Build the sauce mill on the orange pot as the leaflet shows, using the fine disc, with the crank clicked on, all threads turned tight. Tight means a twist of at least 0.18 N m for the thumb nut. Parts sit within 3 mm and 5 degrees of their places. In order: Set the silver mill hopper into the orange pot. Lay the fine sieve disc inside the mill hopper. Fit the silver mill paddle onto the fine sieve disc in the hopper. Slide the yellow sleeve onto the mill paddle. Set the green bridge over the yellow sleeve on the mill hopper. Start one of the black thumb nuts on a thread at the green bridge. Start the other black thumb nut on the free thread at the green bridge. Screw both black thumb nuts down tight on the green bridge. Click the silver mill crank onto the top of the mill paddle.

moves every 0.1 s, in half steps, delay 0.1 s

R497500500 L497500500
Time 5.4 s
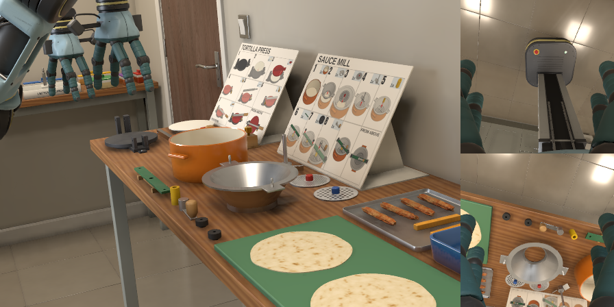C515 R447546559500600500438500578112t519434631i519566631m481566631r481434631e438498483 L404558629500600500562500422112t519566631i519434631m481434631r481566631e336515662

R497494500 L497494500
R497480500e501482502 L497480500e502482499
R499460498e500464503 L499460498e502464499
R499444498e500448503 L499442498e502450499
R498438497e500444503 L496438498e502444499
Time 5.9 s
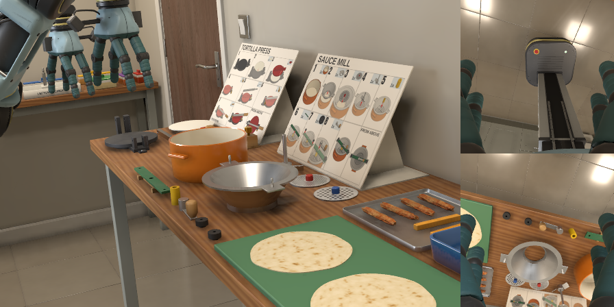C515 R447544559500600500438500578112t519434631i519566631m481566631r481434631e438496483 L404556629500600500562500422112t519566631i519434631m481434631r481566631e336513662

R496438498e500442503 L496438498e502444499
R497446500e501444502 L497448500e501446502
R497464500e504454502 L499464498e501456502
hold
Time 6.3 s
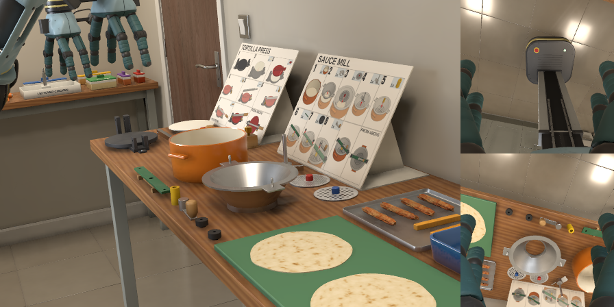C515 R447534559500600500438500578112t519434631i519566631m481566631r481434631e438486483 L404546629500600500562500422112t519566631i519434631m481434631r481566631e336504661

hold
hold
hold
hold
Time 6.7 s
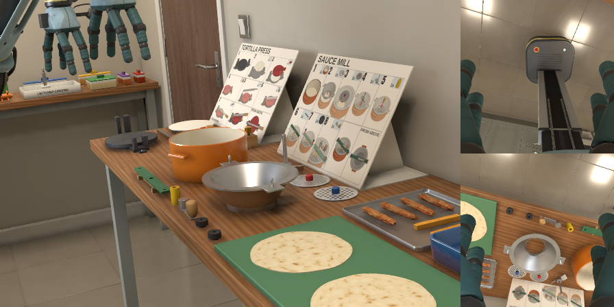C515 R447532559500600500438500578112t519434631i519566631m481566631r481434631e438483483 L404544628500600500562500422112t519566631i519434631m481434631r481566631e336501662

R502496496 L497498500
R511494488502502499500
R526494474505504497500e491506477
R541492461507504495500e486508463
R554492445508506494500e480514451
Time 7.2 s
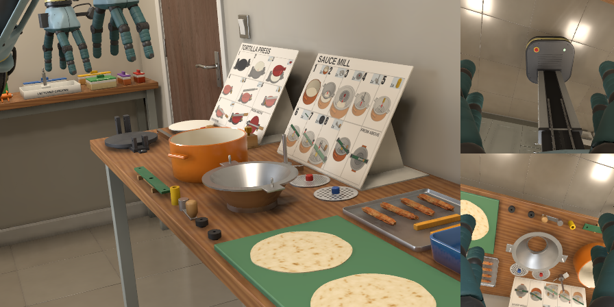C515 R449531557501600501439499579112t519434631i519566631m481566631r481434631e438484481 L404544629500600500562500422112t519566631i519434631m481434631r481566631e336501662

R564492431510506493500e477524440
R570498416511506495500e476536431
R572506408514502495500e474548425
R570518402516498498500e477560423
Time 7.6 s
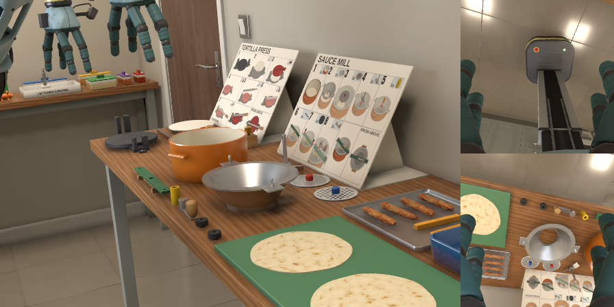C515 R460530546503600508441496581112t519434631i519566631m481566631r481434631e434488472 L404544629500600500562500422112t519566631i519434631m481434631r481566631e336501662

R564532403517492500500e481574425
R555550412517486503500e490586434
R545566429517478503500e499594447
R534580451516468506500e511602460
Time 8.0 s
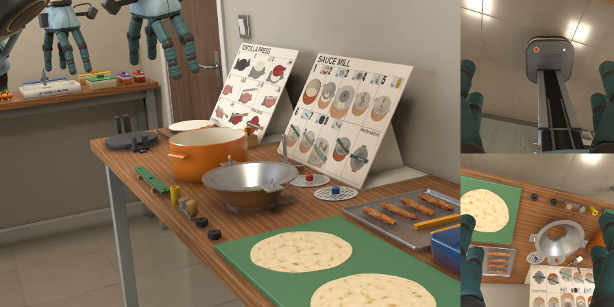C515 R471536531502598519438486577112t519434631i519566631m481566631r481434631e431500459 L404544628500600500562500422112t519566631i519434631m481434631r481566631e336501662

R524588478515458504500e523604477
R513594508514446502500e535600495
R503592535510438500500e552596515
R493586556507430495500e561584531
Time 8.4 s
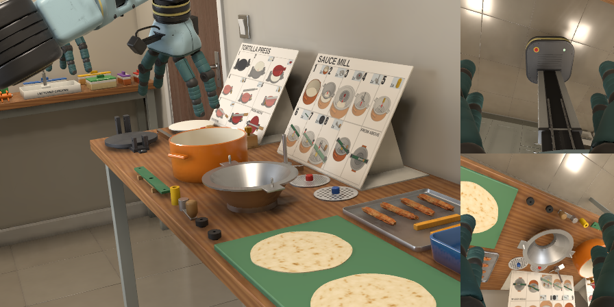C515 R475550527493596528422478558112t519434631i519566631m481566631r481434631e433516453 L404544628500600500562500422112t519566631i519434631m481434631r481566631e336501662

R486576571501426492500e564568545
R483564576498424487500e566554556
R480554575494424485500e561528562 Le500496500
R481544570489428481500e557510563 Le500500500
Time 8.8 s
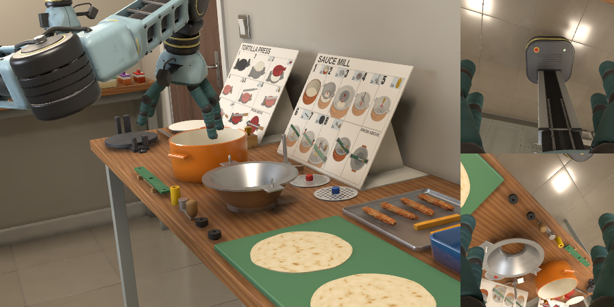C515 R474563538486596524404481521112t519434631i519566631m481566631r481434631e443528459 L404544628500600500562500422112t519566631i519434631m481434631r481566631e336501662

R485532562487430478500e549492563 Le502502499
R490524551483434475500e543480560
R493516539482444478500e534472555
R497512527483454480500e526472543
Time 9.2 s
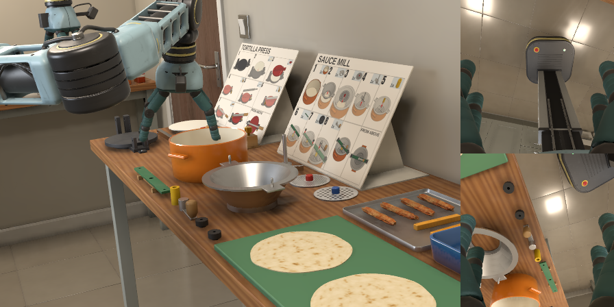C515 R472569548490599512402492484112t519434631i519566631m481566631r481434631e452529469 L404544628500600500562500422112t519566631i519434631m481434631r481566631e336500662

R500508517485462482500e519472538
R500504510487472485500e513478525
R502502506490480490500e509482520
hold
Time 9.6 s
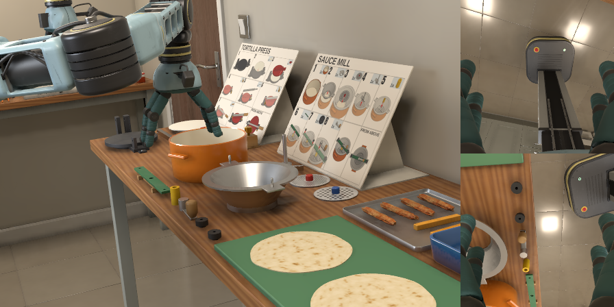C515 R472570551498600502407499464112t519434631i519566631m481566631r481434631e455524475 L404544628500600500562500422112t519566631i519434631m481434631r481566631e336500662

R498498501498494497500
R497498500
hold
hold
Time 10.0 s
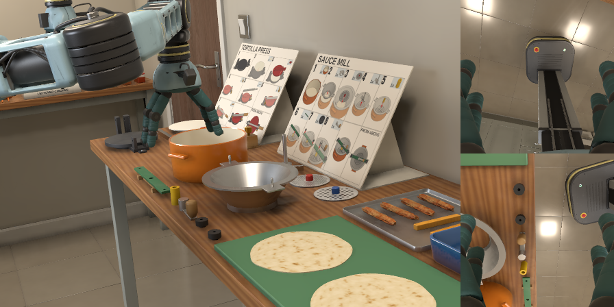C515 R473570551500600500408500460112t519434631i519566631m481566631r481434631e456523477 L404544628500600500562500422112t519566631i519434631m481434631r481566631e336500662

hold
hold
R496498501
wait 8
L494498499
hold
hold
hold
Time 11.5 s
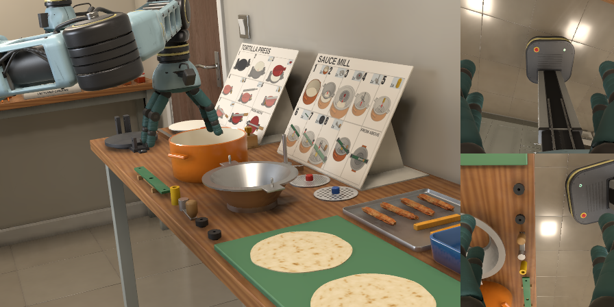C515 R473570551500600500408500460112t519434631i519566631m481566631r481434631e456523477 L404544628500600500562500422112t519566631i519434631m481434631r481566631e336500662

hold
B503499500
B510497500
B521493500
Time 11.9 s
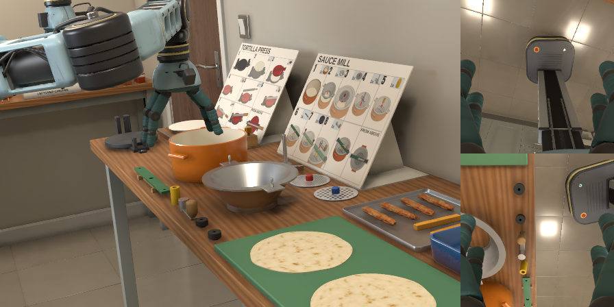C515 R473570551500600500408500460112t519434631i519566631m481566631r481434631e456523477 L404543629500600500562500422112t519566631i519434631m481434631r481566631e336500662

B532489500
L508502504500500500500 B541486501
B547485501
L503500500 B550484500
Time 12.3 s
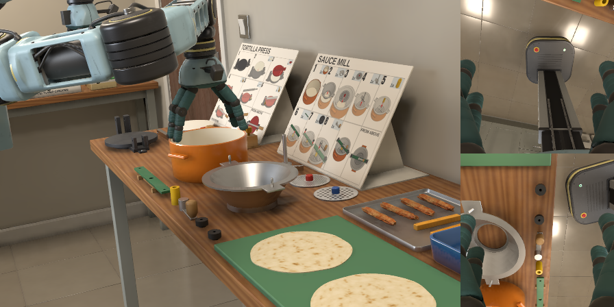C515 R487570557500600500408500460112t519434631i519566631m481566631r481434631e469523482 L418543634500600500562500422112t519566631i519434631m481434631r481566631e348501666

R496498498 B550484500
B547484501
B542486501
B535489500
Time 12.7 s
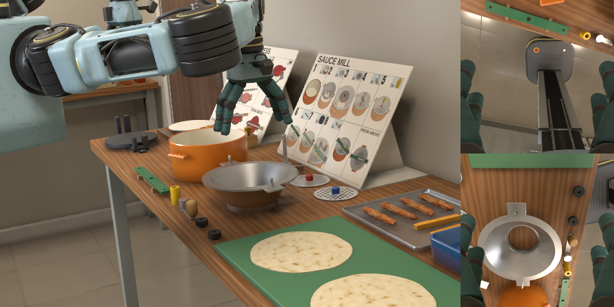C515 R509570565500600500408500460112t519434631i519566631m481566631r481434631e489523489 L440544642500600500563500422112t519566631i519434631m481434631r481566631e369500674

B526492500
B514495500
hold
hold
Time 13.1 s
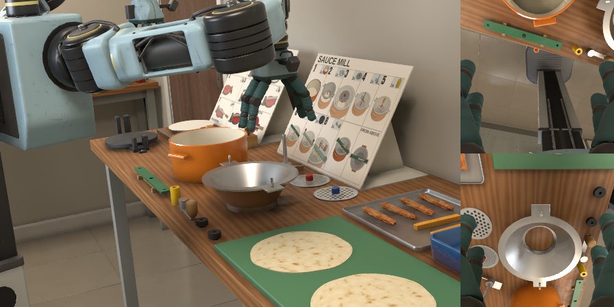C515 R518570568500600500408500460112t519434631i519566631m481566631r481434631e501523493 L449544646500600500563500422112t519566631i519434631m481434631r481566631e380500678

hold
hold
hold
hold
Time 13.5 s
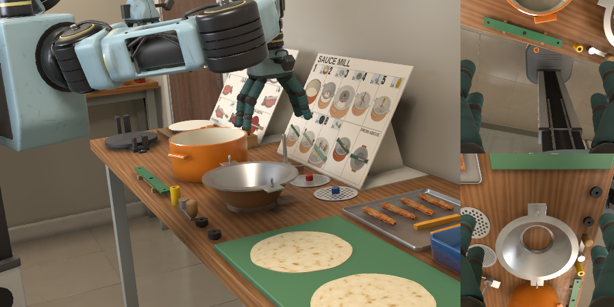C515 R517570568500600500408500460112t519434631i519566631m481566631r481434631e501523493 L448543645500600500563500422112t519566631i519434631m481434631r481566631e380500678

hold
L493498497
hold
hold
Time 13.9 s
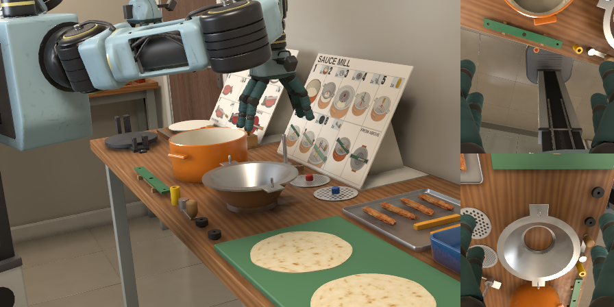C515 R517570568500600500408500460112t519434631i519566631m481566631r481434631e501523493 L448543645500600500563500422112t519566631i519434631m481434631r481566631e380500678

hold
hold
R497510500t500511500i500490500m500490500r500510500 L503508498500496500500t500489500i500511500m500511500r500489500
R497524500t500512500i500488500m500488500r500512500 L511516495500490500500t500488500i500512500m500512500r500488500
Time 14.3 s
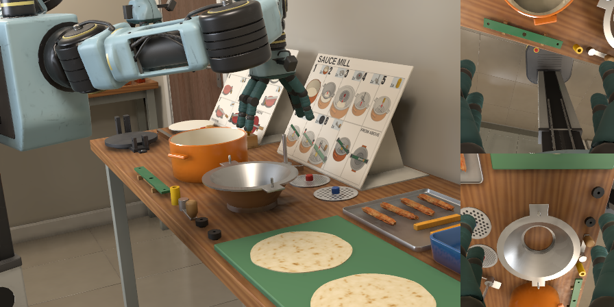C515 R517570568500600500408500460112t519435631i519565631m481565631r481435631e501523494 L448544645500600500563500422112t519565631i519434631m481434631r481566631e380500678

R497552500t500511500i500489500m500489500r500511500 L526536489500480500500t500489500i500511500m500511500r500489500
R498578501t500511499i500490499m500490499r500510499 L546554485500466500500t500489500i500511500m500511500r500489500
R498596501t500511500i500489500m500489500r500511500 L562576481500450500500t500489500i500511500m500511500r500489500
R500600500500502500500t500511500i500489500m500489500r500511500 L576590476500434500500t500489500i500511500m500511500r500489500
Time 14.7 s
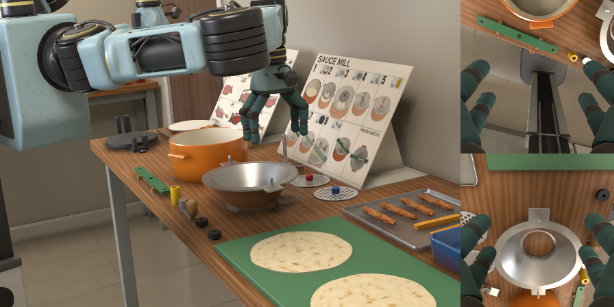C515 R517579568500600500408500460083t519451631i519551631m481551631r481449631e501525493 L453550643500600500572500431084t519549631i519449632m481449632r481551632e384501678

R499582498t500512500i500488500m500489500r500511500 L581600472500422500500t500489500i500510500m500510500r500489500
R497558500t500504500i500489500m500489500r500511500 L584602473500414497500t500496500i500511500m500511500r500489500
R496532498t500505500i500496500m500496500r500504500 L582604471500410497500t500496500i500504500m500504500r500496500e586526462
Ri500496500m500496500r500504500 L584604473500408497500t500497500i500504500m500504500r500496500
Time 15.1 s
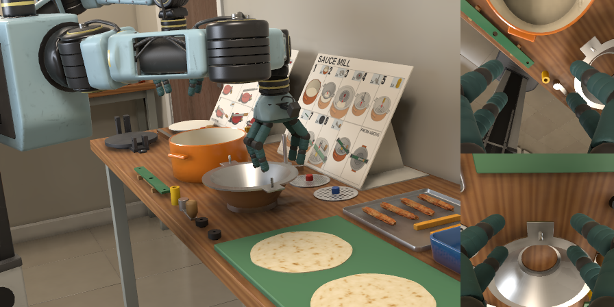C515 R518592568500600500408499461060t519462631i519538631m481538631r481462631e501528494 L467566639499600500594501467061t519539631i519462632m481462632r481538632e397505674

Rt500509499i500488498m500488498r500512498 L584604473500410497500t500495499i500506499m500506499r500494499
Rt500501500i500498500m500498500r500502500 L584602473500416497500t500484497i500524495m500524495r500476495
Ri500501500 L576594476500428497500t500494499i500509499m500509499r500491499
L565582478500442497500t500504501i500495501m500495501r500505501
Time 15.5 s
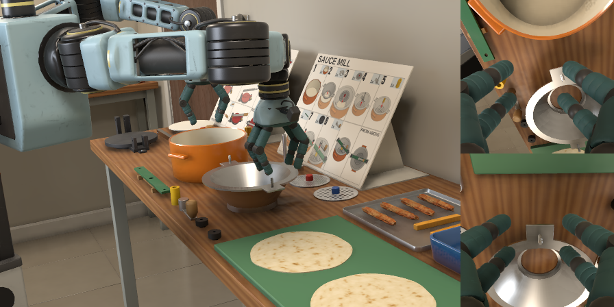C515 R517593568500600500408500461049t519467631i519532631m481532631r481468631e501529494 L481583635499600500599501516037t519528630i519475630m481475630r481525630e411510666

Rm500502500r500498500 L550560484500460497500i500488502m500488502r500512502
R496498501 L534542489500474497500
L517522493500486497500t500502500i500496500m500496500
L505510497
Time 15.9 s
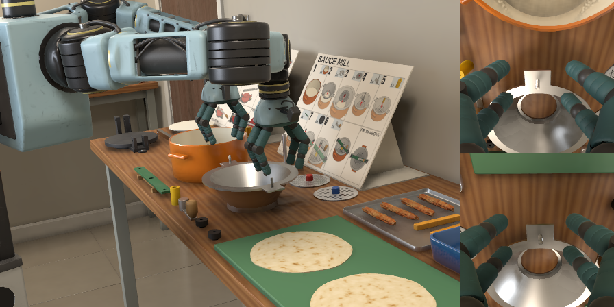C515 R517593568500600500408500461054t519465631i519535631m481535631r481465631e501529494 L490593632499600500592501538053t519535631i519466631m481466631r481534631e420518659

hold
hold
hold
R496510501 L497510500
R496524501 L494522499
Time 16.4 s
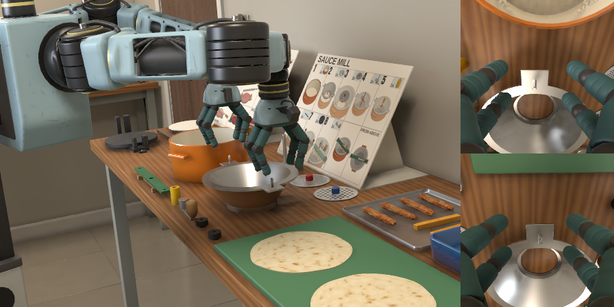C515 R517593568500600500408500461054t519465631i519535631m481535631r481465631e501529494 L490593632500600500592500539054t519535631i519465631m481465631r481535631e421518658

R493542500 L494542499
R493556500 L493558500
R493564500e506510513 L493566500
R494566499 L494566499
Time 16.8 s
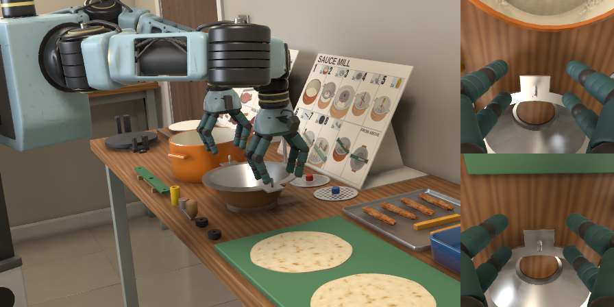C515 R517599568500600500408500461054t519465631i519535631m481535631r481465631e502531494 L490599632500600500592500539054t519535631i519465631m481465631r481535631e421521658

R496556498 L496556501
R496544498 L496544501
R496526498 L496526501
R496512501
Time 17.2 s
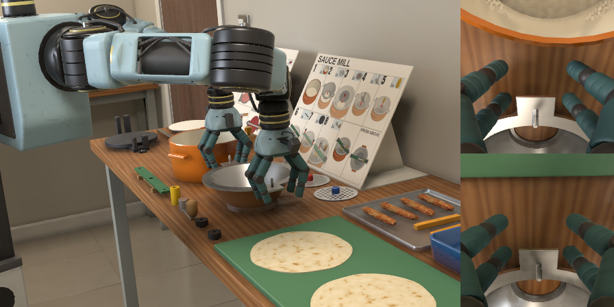C515 R517609568500600500408499461054t519465631i519535631m481535631r481465631e502532496 L489609632500600500592501539054t519535631i519465631m481465631r481535631e422526658

hold
Rt500506500i500494500m500494500r500506500 Lt500494500i500506500m500506500r500494500
Rt500512500i500488500m500488500r500512500 Lt500488500i500512500m500512500r500488500
Rt500512500i500488500m500488500r500512500 Lt500488500i500512500m500512500r500488500
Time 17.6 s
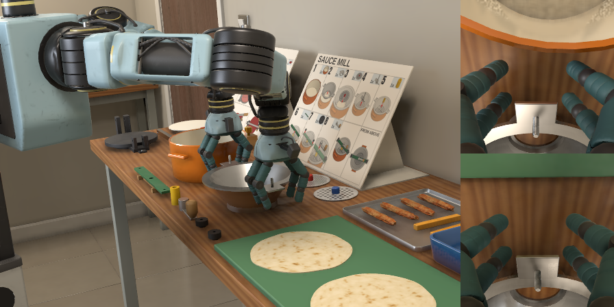C515 R516611568500600500408500461051t519466631i519534631m481534631r481466631e502533496 L489611632500600500592500539052t519534631i519466631m481466631r481534631e423527657

Rt500502499i500497499m500497499r500503499 Lt500497499i500504499m500504499r500496499
Rt500507498i500489497m500489497r500511497 Lt500493498i500512497m500512497r500488497
Rt500503499i500496499m500496499r500504499 Lt500497499i500504499m500504499r500496499
Rt500509498i500489497m500488497r500512497 Lt500492498i500511497m500511497r500489497
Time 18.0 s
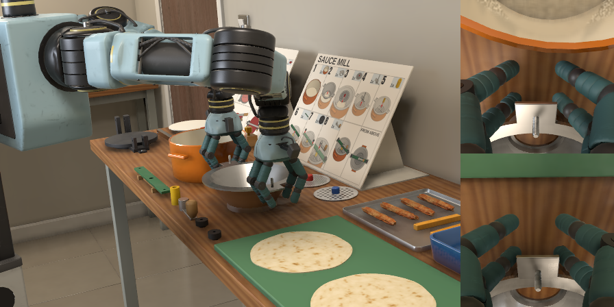C515 R516611568500600500408500461031t519476630i519523630m481524630r481476630e502533496 L489611632500600500592500539030t519523630i519477630m481477630r481523631e423527657

Rt500511497i500484495m500483495r500516495 Lt500489497i500516495m500517494r500483494
Rt500512496i500482493m500481493r500519493 Lt500488496i500518493m500520492r500480492
Rt500494502i500508503m500503502r500497502 Lt500506503i500492503m500497502r500504502
Rt500490504m500506503r500494503 Lt500510504m500494503r500507503
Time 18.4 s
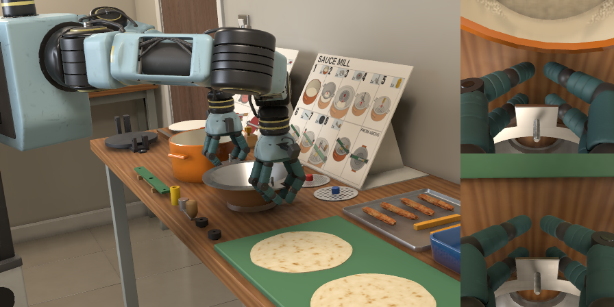C515 R517611568500600500408500461002t519489627i519507626m481516629r481484629e502533496 L489611632500600500592500539002t519511627i519493626m481484629r481515629e423527657

Ri500514505m500507502r500494502 Lm500494503r500507503
Rm500504501r500496501 Lm500496501r500504501
Rm500501500r500499500 Lm500499500r500501500
Rm500499500r500501500 Lm500501499r500499499
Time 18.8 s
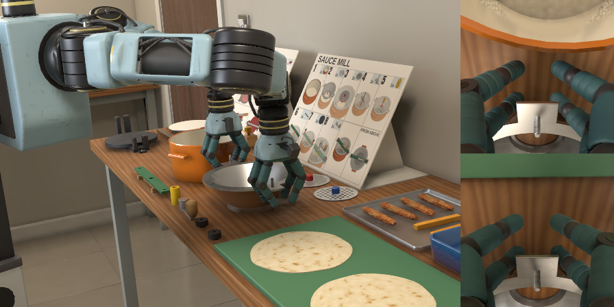C515 R516611568500600500408500461025t519479631i519520631m481522632r481478631e502533496 L489611632500600500592500539024t519521631i519480631m481478632r481523632e423527657

R497494500 L497494500r500498499
R497482500 L497484500
R498460501500498500500 L496462501502498499500
R501434504500496500500 L493436500502496499500m500501500
R499414513500492500500m500498499r500501499 L485412506500492500500
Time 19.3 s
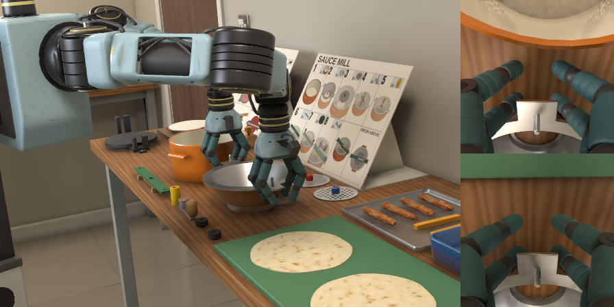C515 R517609568500600500408500461025t519479631i519521631m481522632r481478632e502532496 L489609632500600500592500539025t519521631i519479631m481478631r481522631e422526658

R498402526500490500500 L476400515500490500500
R495402545500486500500r500502499 L466402531499486498500m500502500r500498500
R494410568500484500500m500498499e522468555 L457412547500484500500
R488428587500482500500 L451428566498482501500m500503500e444456542
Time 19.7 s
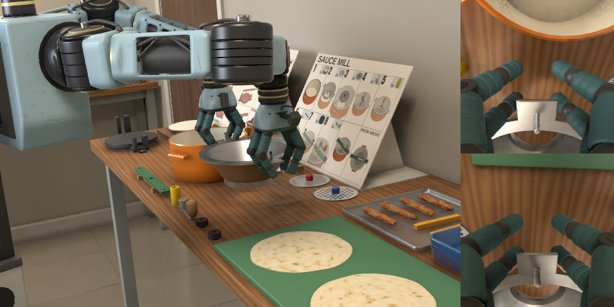C515 R517594571500600500410500456025t519479631i519521631m481522631r481478631e503529497 L487594634501600500590499544026t519521631i519479631m481477631r481522631e418517662

R483446600500482500500m500498499r500503499 L445446578498482501500m500503499
R477460609500482500500 L442460588498482501500m500503499r500497499
R474470612502484499500m500497499 L440470591500484500500m500503499
R473474614502484499500 L440476591500484500500m500503499
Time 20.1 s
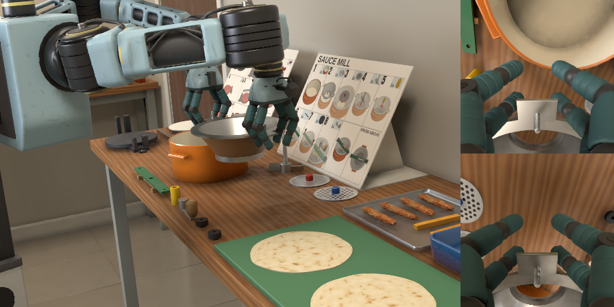C515 R515584587500600499415499447026t519479631i519521631m481522631r481478631e507524511 L479584645501600500585499553026t519521631i519479631m481478631r481522632e408511669

R473478614502484499500 L440478591500484500500r500497499
R473478614502482499500r500503500 L440478591501482502500
R471478616502482499500m500497500 L441480593501482502500m500503499
R471478616502484499500 L441480590501484502500r500496499
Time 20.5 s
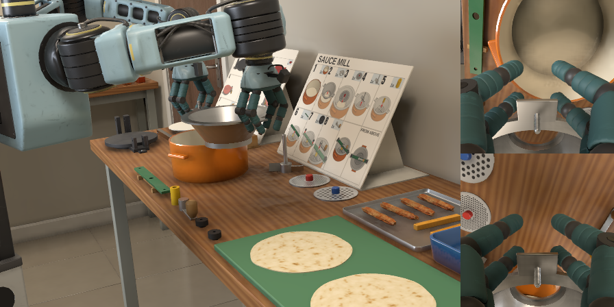C515 R512581605500600499420499440026t519479631i519521631m481522631r481478631e508523529 L470581660501600500580499560026t519521631i519479631m481478631r481522631e396509676

R471478616502484499500 L443480592500484500500
R471478616502486499500r500504499 L444478591500486500500e444498518
R470478614502486499500m500496499 L444478591500486500500m500504499
R471486608502486499500 L448486586500486500500
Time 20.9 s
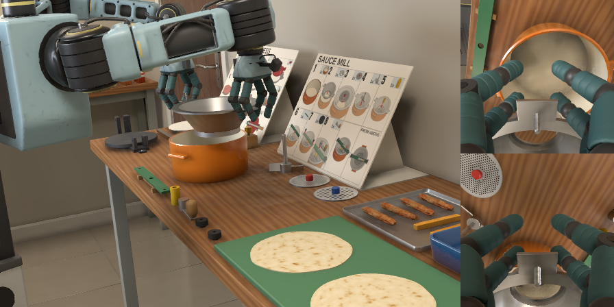C515 R508578625500600499426499432026t519479631i519521631m481522631r481478631e505522548 L461578676501600500574499568026t519521631i519479631m481478631r481522631e385509681

R474500599502486499500 L452500578501486502500
R480514580504488499500 L462514561501488502500r500496499
R489524550 L474524536
R496524522 L488524514r500495499
